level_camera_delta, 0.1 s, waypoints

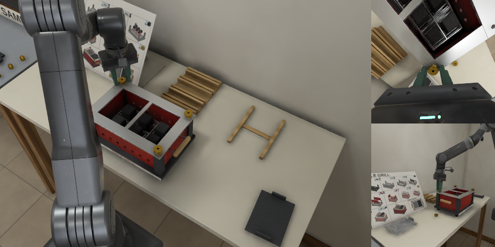R -195 830 849, 0 100 0, -91 0 -42, 33. Base. Camera 984, 1 78 63, 100 -2 0

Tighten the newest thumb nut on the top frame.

R500499500499470500500 B500500500
